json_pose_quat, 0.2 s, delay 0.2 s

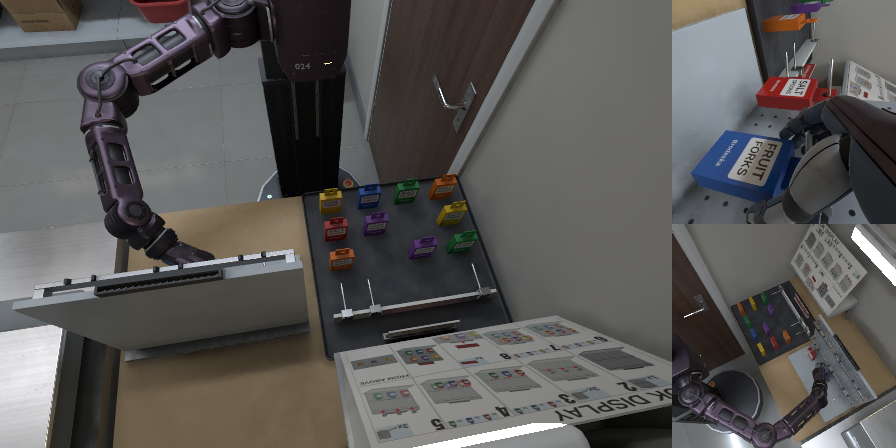R 600 -318 1008, 67 -2 -74, 4 100 1, 63, tips 13 1 105, 18 77 106, 3 77 106, -10 77 102, -23 77 91. Base. Camera 881 -136 1768, -44 13 -89, 21 98 4
{"arm": {"position": [0.600, -0.318, 1.008], "rotation": [0.360, 0.019, 0.933, -0.004], "gripper": 0.063, "thumb": [0.013, 0.001, 0.105], "index": [0.018, 0.077, 0.106], "middle": [0.003, 0.077, 0.106], "ring": [-0.010, 0.077, 0.102], "little": [-0.023, 0.077, 0.091]}, "base": [0.000, 0.000, 0.000]}

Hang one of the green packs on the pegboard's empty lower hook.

{"arm": {"position": [0.556, -0.317, 1.033], "thumb": [0.013, 0.002, 0.105], "little": [-0.023, 0.078, 0.091]}}
